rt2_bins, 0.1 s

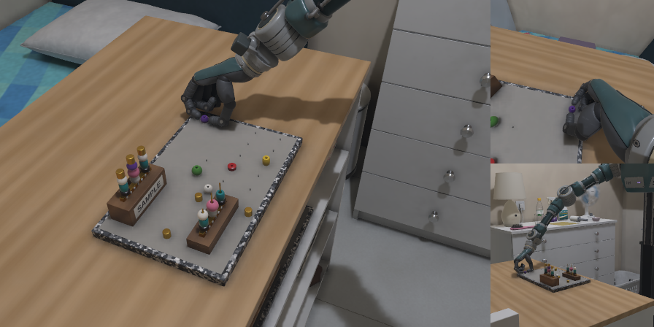R 670 -204 14, 4 45 -89, 100 -9 0, 9, tips 18 28 106, 18 62 108, 6 43 74, -9 40 66, -21 39 59. Base. Camera 276 401 571, 33 -66 -68, -90 -45 -1

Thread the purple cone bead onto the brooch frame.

0 128 128 128 128 128 128 244 128 129 128 128 127 128 128 128 128 128 128 128 128 128 128 128 128 128
